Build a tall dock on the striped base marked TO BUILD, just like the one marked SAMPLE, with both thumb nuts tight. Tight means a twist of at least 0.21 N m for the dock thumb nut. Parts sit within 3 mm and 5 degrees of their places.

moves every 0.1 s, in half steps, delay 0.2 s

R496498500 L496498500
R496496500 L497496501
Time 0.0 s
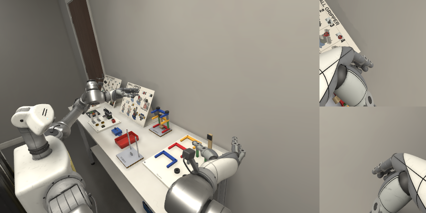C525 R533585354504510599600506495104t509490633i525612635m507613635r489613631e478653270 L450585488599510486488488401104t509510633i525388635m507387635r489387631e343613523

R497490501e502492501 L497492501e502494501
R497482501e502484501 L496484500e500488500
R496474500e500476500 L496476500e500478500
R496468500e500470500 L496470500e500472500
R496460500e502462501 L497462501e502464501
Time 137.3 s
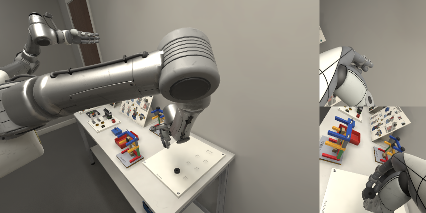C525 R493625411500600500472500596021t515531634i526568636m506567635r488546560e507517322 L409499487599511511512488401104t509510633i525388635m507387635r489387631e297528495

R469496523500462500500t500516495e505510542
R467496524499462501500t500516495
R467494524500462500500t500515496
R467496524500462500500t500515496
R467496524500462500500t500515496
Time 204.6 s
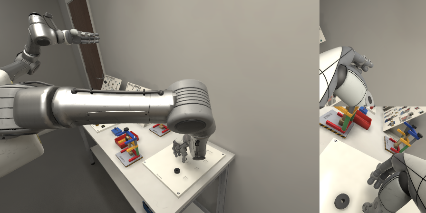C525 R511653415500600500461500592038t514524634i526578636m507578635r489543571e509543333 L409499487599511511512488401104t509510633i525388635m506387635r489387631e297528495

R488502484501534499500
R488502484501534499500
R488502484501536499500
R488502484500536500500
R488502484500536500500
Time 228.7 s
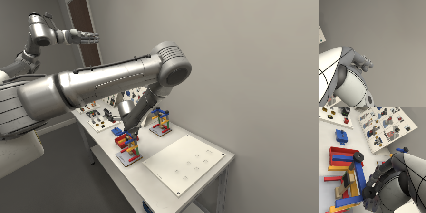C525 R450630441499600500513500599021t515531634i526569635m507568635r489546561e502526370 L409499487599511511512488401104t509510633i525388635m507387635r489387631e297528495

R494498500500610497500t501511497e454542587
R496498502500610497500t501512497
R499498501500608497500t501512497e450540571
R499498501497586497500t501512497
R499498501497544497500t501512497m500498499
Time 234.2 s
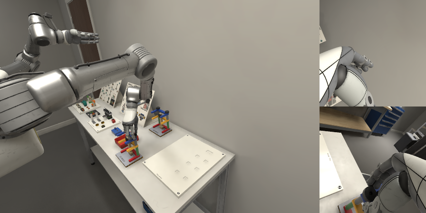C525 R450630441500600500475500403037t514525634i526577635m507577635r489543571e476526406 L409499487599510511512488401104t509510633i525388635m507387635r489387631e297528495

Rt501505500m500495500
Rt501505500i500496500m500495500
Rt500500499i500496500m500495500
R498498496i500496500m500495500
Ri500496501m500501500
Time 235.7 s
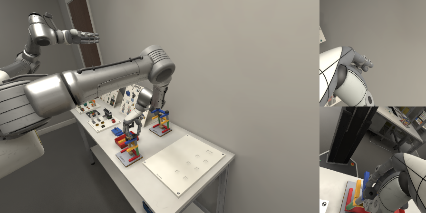C525 R450630441501600499403501475023t515530634i526568636m507570635r490543567e493527387 L409499487599511511512488401104t509510633i525388635m507387635r489387631e297528495

R503498497503614500500t500510498r500501497
R503498494503614500500t500509498m499494498r500501497
R503500494503614500500t500508498
R501500496503614500500t500508498i498493498r500501498
R501498496503614500500t500508498e498510511
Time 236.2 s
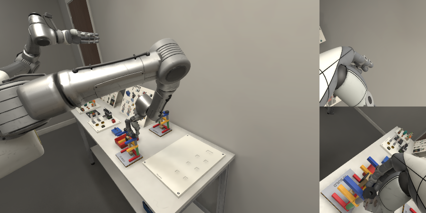C525 R450630441501600499430501571022t515531634i526568636m507570635r489544562e501522369 L409499487599511511512488401104t509510633i525388635m507387635r489387631e297528495

R500498494501614499500t500508498r499502499e503554508
R501500493500614497500t500508498
R498500493500612497500t500509498
R497500494500612497500t500508498e463544580
R496500496498614496500t499508498
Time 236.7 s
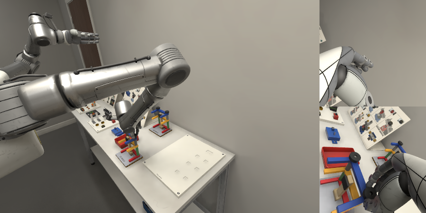C525 R450630441498600500526501596022t515531634i526568636m506569635r489547560e501527372 L409499487599511511512488401104t509510633i525388635m507387635r489387631e297528495

R496500496498614496500t499508498e448544585
R497500497498614496500t499509498e451540572
R497500497497612497500t499508498e450532565
R497500497497584497500t499509498e463514547
R497500497499540499500t499509498
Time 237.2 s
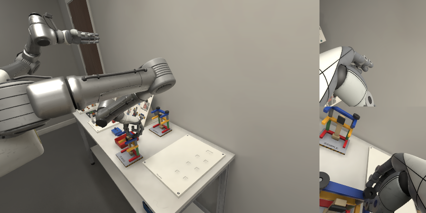C525 R450630441499600501596501526022t515530634i526567636m506569635r489547560e491538390 L409499487599511511512488401104t509510633i525388635m507387635r489387631e297528495

R497498497499510499500t499509498
Rt499509498
Rt499508498i499494498
Rt499504499i500497499m500498499
R497500497500496500500t500499500i499500500m500501500
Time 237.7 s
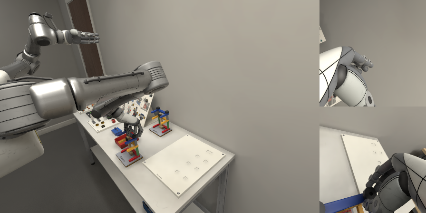C525 R450630441500600500599500488022t515530634i526567636m506569635r489547560e486540396 L409499487599511511512488401104t509510633i525388635m507387635r489387631e297528495

R497500497500488500500i500501500
R497498497500476500500t500499500
R498498496500448500500t500499500i500501500m500501500
R498498496501416501500t500498500e528472466
R498498496501396501500t499495500i499505500m500505500r500499501
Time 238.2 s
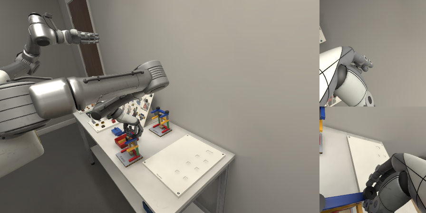C525 R450630441500600499600500502025t515529634i526570636m506571635r489547560e486540395 L409499487599511511512488401104t509510633i525388635m507387635r489387631e297528495

R500498494501390501500t499495500i499509499m500506500r500498505e546462434
R503498494501388501500m501505500r501497507e547458424
R504498496501388501500t500499500i500503500m501502500r501498507
R504498496501388501500r500499506e541466416
R504498496500388503500i500498500r500500504
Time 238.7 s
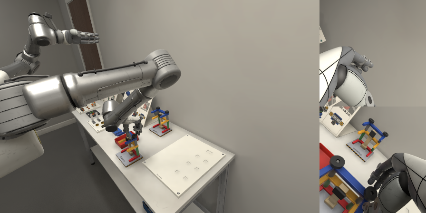C525 R449630440501600499557500582038t514524634i525579635m507577635r489544566e496531383 L409499487599511511512488401104t509510633i525388635m507387635r489387631e297528495

R503498497500388503500i500499500e520470445
R503498497500388503500
R501496499500388503500
R501496499500390503500
R500498500499390504500e486510536
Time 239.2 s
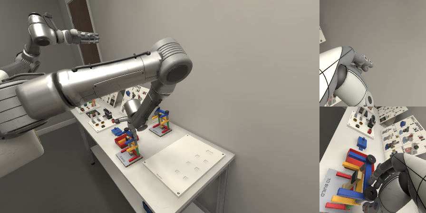C525 R450630440502600500460501592037t514524634i525577635m507577635r489544571e502522368 L409499487599511511512488401104t509510633i525388635m507387635r489387631e297528495

R501498501497388503500
R501498501497388500500
R499496501499390501500
R497496500497390500500
R500498500497390500500
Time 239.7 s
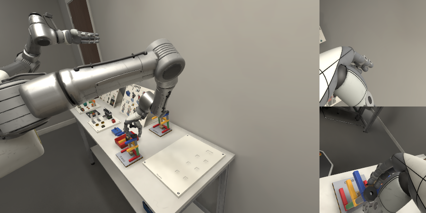C525 R450630440501600501401501514037t514524634i525577635m507577635r489544571e498523377 L409499487599511511512488401104t509510633i525388635m506387635r489387631e297528495

R499496501499388499500
R497498500499388499500e438526581
R497498500497388497500
R499500499497390497500
R499498499497418497500
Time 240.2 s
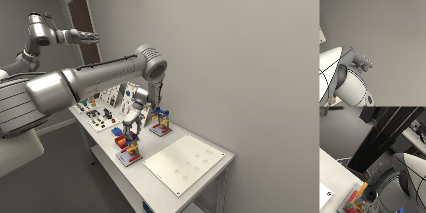C525 R450630441499600501436500423037t514524634i525577635m507577635r489544571e485526397 L409499487599511511512488401104t509510633i525388635m506387635r489387631e297528495

R497496500499460499500
R499498499
hold
hold
hold
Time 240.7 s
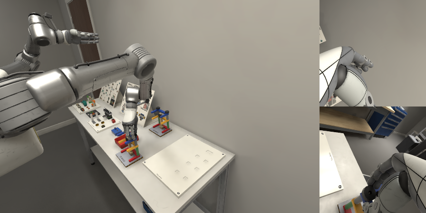C525 R449630441500600500478500402037t514524634i525577635m507577635r489544571e475526407 L409499487599510511512488401104t509510633i525388635m506387635r489387631e297528495

Rt500501500i500498500m500498500
R500498497501500499500t501504500i500495500m500495500
Ri500495500m500495500
Ri500495500m500495500
R501498496t500503501i500495500m500495500
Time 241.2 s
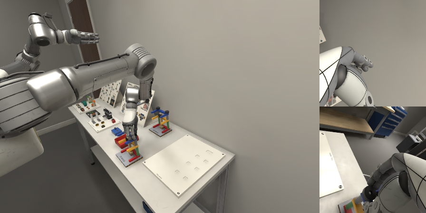C525 R450630441500600500478500402032t515526634i525574636m507574635r489544571e475526407 L409499487599510511512488401104t509510633i525388635m507387635r489387631e297528495

Ri500495500m500495500
Rt501504500i500499500m500495500
Rt500501500i500498500m500499500
Rt500506499i500496499m500498499
Rt501510498i499493498m500496498r500500497
R501498499500510500500t501509498i499494498
R501498499500550500500t501509498i499493498m500494498r500500497
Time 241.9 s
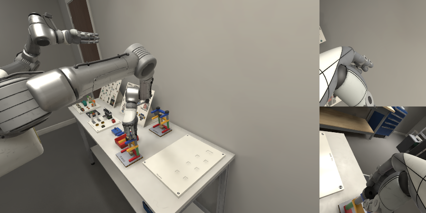C525 R450630441500600500478500402024t515530635i526570636m507569636r489544571e475526407 L409499487599510511512488401104t509510633i525388635m506387635r489387631e297528495

R503498497500590500500t501509498r500500497
R504498496501610501500t501510497i499492498r500500497e562514437
R503498494501614501500t501511497m499494498r500500497
R501498496501616501500t501512497i498491498r500501497
R501498496501616501500t501512497r500501497
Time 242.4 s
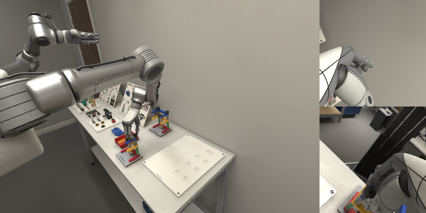C525 R450630441501600500431500428021t515531634i526569636m507568635r489544566e484528398 L409499487599511511512488401104t509510633i525388635m506387635r489387631e297528495

R503498494503614500500t501513497i499492498r500501497
R503498494503614500500t501513497r500501498
R501498493501616501500t501513497
R501498493503616503500t501513497r500501499
R501498493504614501500t501513497r500501499
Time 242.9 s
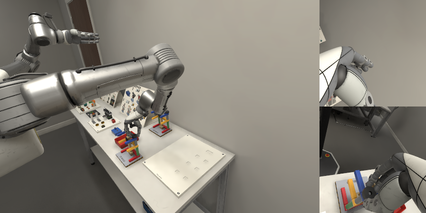C525 R450630441501600499403501523021t515531634i526569636m506567635r489545561e499526377 L409499487599511511512488401104t509510633i525388635m506387635r489387631e297528495

R500498492503614500500t501512497
R498498493501614499500t501512497e495492509
R497498494501614499500t501512497e499528510
R495500493501614499500t501513496m500496498e501556517
R495500493501614499500t501513496
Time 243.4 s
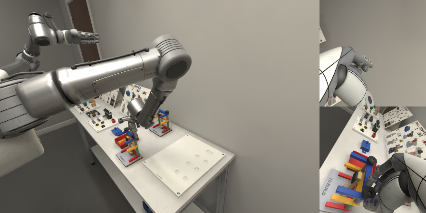C525 R450630441500600500471500596021t515531635i527569636m506567635r489546560e501520369 L409499487599511511512488401104t509510633i525388635m507387635r489387631e297528495

R494498495500614497500t501512496e471552571
R494498497500614497500t501512497i498491497e459544587
R493498499500614497500t501512497
R493498499497614497500t501512497e449542581
R494498500497614497500t501513497i498492498
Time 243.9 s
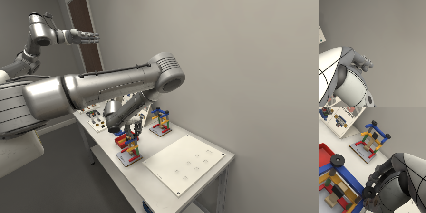C525 R450630440499600501568500573021t515531634i527569636m506567635r489546560e497533380 L409499487599511511512488401104t509510633i525388635m506387635r489387631e297528495

R496498502498602496500t501512497e452524562
R497498500500562497500t501512497
R497498500499522499500t501512497
Rt501512497
Rt500512497
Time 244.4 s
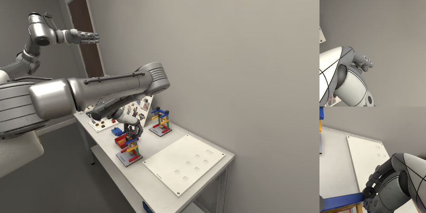C525 R450630440500600500600500494021t515531634i526569636m506567635r489546560e487541395 L409499487599510511512488401104t509510633i525388635m507387635r489387631e297528495

R500498497500500500500t500512497
Rt500512497
Rt500512497
Rt500512497
R500498497t500512497
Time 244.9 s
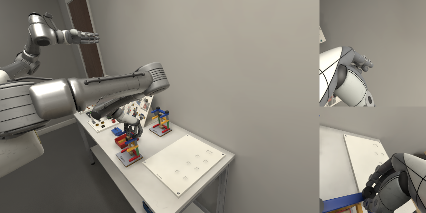C525 R450630440500600500600500492021t515531634i526569636m506567635r489546560e487541395 L409499487599511511512488401104t509510633i525388635m507387635r489387631e297528495

Rt500512497
Rt500512497
Rt500512497
Rt500511497m500497499
R499498499t500505499i499496499m500498500
R499498501500496500500t500499500i500501500m500501500
R497498500501486499500
R497498500501474499500t500499500i500501500
R499498499500448500500t500499500m500501500
R498498496500414503500t500498500i500501500m500502500e531468463
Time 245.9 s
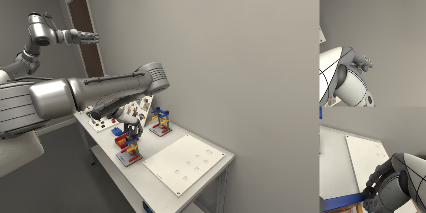C525 R450630440501600500600499497024t515530634i526571636m506569635r489546560e487541395 L409499487599511511512488401104t509510633i525388635m506387635r489387631e297528495

R500498494501394501500t499495500i500506500m500506500r500499502
R500498494501390501500t499494500i500507499m501508499r500498505e546462431
R501498493501388501500t499497500i500505499m501507499r500499506
R503498494500388503500m500503500r500499506e542458417
R504500496500388503500m500500501r500499506
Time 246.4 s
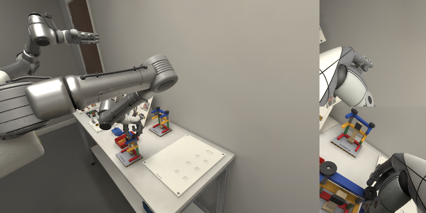C525 R450630441501600500575500566034t514525634i526576636m506575635r489545562e495534385 L409499487599511511512488401104t509510633i525388635m507387635r489387631e297528495

R503498497500390503500i500499500e525462436
R503498497500390503500m500499500
R503498497500388503500r500500501
R501498499500388503500
R503496500499390504500
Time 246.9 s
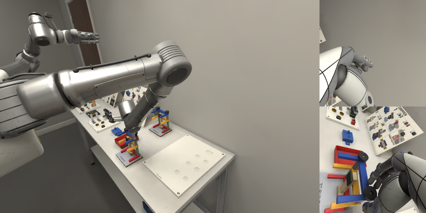C525 R450630440502600500484501599037t514524634i526577635m507578636r489544571e502523368 L409499487599511511512488401104t509510633i525388635m507387635r489387631e297528495

R501496501497390503500e484508542
R501498501497390503500
R500498500496390502500
R499496501497390500500e452514592
R497496503497390500500
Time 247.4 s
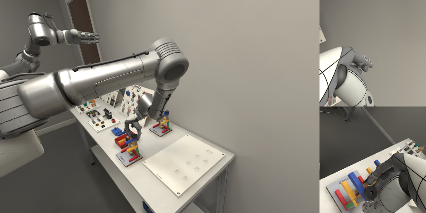C525 R450630440501600501407501538037t514524634i526577635m507577635r489544571e500523374 L409499487599511511512488401104t509510633i525388635m506387635r489387631e297528495

R496496502497390500500e444530589
R497498500497390500500
R499500499499390499500
R497498500499390499500
R497498500497390497500
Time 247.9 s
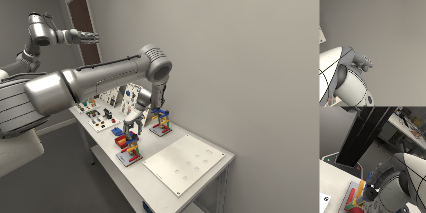C525 R450630440500600501419500442037t514524634i526577635m507577635r489544571e488527394 L409499487599511511512488401104t509510633i525388635m507387635r489387631e297528495

R497496500497420497500
R496498499
R497498497499492499500
hold
Rt500501500m500499500
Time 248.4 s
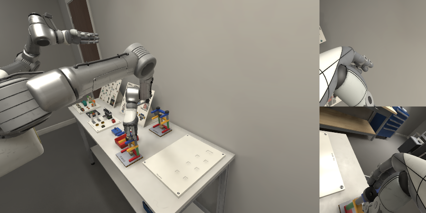C525 R450630441500600500481500402037t514524634i526577635m507577635r489544571e475525407 L408499487599510511512488401104t509510633i525388635m507387635r489387631e297528495

Rt501505500i500496500m500496500
Rt501506500m500495500
R499498499t501505500i500495500m500495500
Rt500500499i500495500m500495500
Rt500499500i500495500m500495500
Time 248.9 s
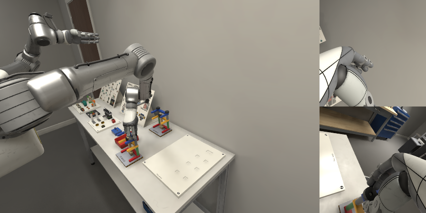C525 R450630441500600499482499402030t515528634i526574635m507574635r489544571e474526407 L409499487599511511512488401104t509510633i525388635m507387635r489387631e297528495

Ri500495500m500495500
Ri499495500m500500499
Rt500502499i499499499m500499499
Rt501507499i499498499m500497499r500500499
R499500499501502499500t501510498i499496499m500495499r500500497
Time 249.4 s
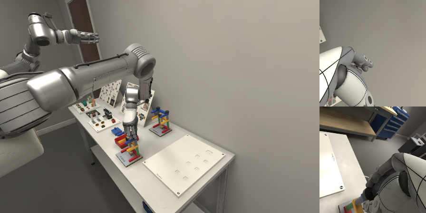C525 R450630441500600499482499402025t515528634i526568636m507569635r489544571e474526407 L409499487599510511512488401104t509510633i525388635m507387635r489387631e297528495

R500498497501534499500t500508499
R500498497501578501500t500507498m500495498r500500497e541514464
R501498496501606501500t500508498i499494498m500494498r500500497
R501498496501612501500t500507498i499495498m500495498r500500497
R501498499501612501500t500508498r500500497
R501498499501614501500t500510498m499494498r500501497
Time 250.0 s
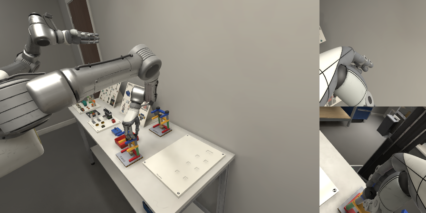C525 R450630441501600500439500421023t515529634i526568636m507569635r489544567e482527401 L409499487599511511512488401104t509510633i525388635m506387635r489387631e297528495

R500498497503614500500t500510498i499495499r500501497e558492412
R501498496503614500500t500510498r500501497
R501498496504614501500t500510498r500501498
R501498496504614501500t500510497
R501498496503614500500t500510497r500502499
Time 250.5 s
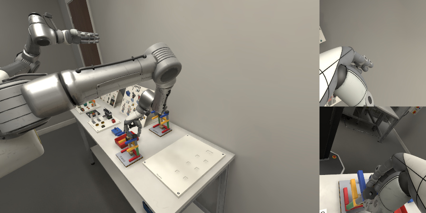C525 R450630441501600499401501512022t515530634i525568635m506568635r489545562e497525380 L409499487599511511512488401104t509510633i525388635m507387635r489387631e297528495

R503498494503614500500t500510497
R503500494503614500500t500509498i499494498m500493497
R501498496503614500500t500509498e498508509
R498498496501614499500t499509498e503546508
R500498494500612497500t499509498
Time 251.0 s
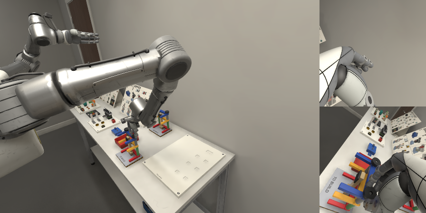C525 R450630441500600499460501592022t515530634i526568636m506569635r489547560e502520369 L409499487599510511512488401104t509510633i525388635m507387635r489387631e297528495

R498498493500612497500t500510498i499495499m500494498
R497500494501614496500t499509498
R496498496500614497500t499509498e456550584
R496498499498612496500t499509497
R496500499498612496500t499509497e448540579
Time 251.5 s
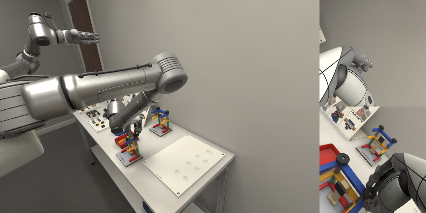C525 R450630440499600500559501581022t515530634i526568636m507569635r489547560e499534377 L409499487599511511512488401104t509510633i525388635m507387635r489387631e297528495

R497500497497612497500t499510497e447532571
R497498497499580499500t499510498e460516550
R496498499499536499500t499510498
R497498497t499510498
Rt499509498
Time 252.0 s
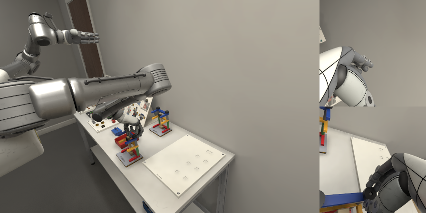C525 R450630441500600500600500499022t515529634i525567636m507568635r489547560e488542393 L409499487599510511512488401104t509510633i525388635m507387635r489387631e297528495

Rt499508498i500496498
R497498497500498500500t500504499i500498499m500497499
R499498499500496500500t500500499i499500500m500501500
R497498497500486500500t500499500i499500500
R497498497500474500500t500499500i500501500
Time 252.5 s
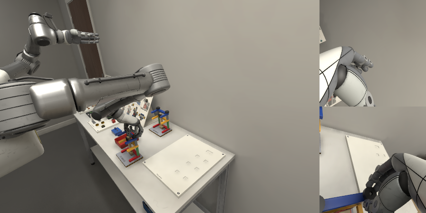C525 R450630440500600500600500495023t515530634i526568635m507569635r489547560e487542394 L409499487599511511512488401104t509510633i525388635m507387635r489387631e297528495

R497498497500446500500t500499500m500501500
R497498497501414501500t500498500i500501500m500502500e529468464
R498498496501396501500t499495500i499506500m500507500r500499502
R500496494501392501500i499508499m500508499r500498505e546458431
R501496496501390501500t500498500r500499506
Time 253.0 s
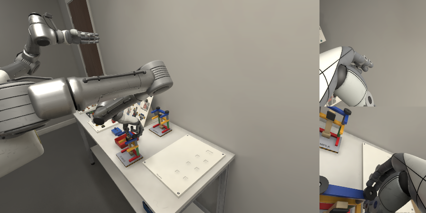C525 R450630441501600499594500534028t515528634i526571636m507572636r489547560e491538390 L409499487599511511512488401104t509510633i525388635m507387635r489387631e297528495

R501498496501390501500i501502500m500501500r500499506e543458420
R503500494500390503500r500499505
R503498497500390503500r500498504e525460436
R503498497500390503500i500499500m500499500r500499503
R501496499500390503500
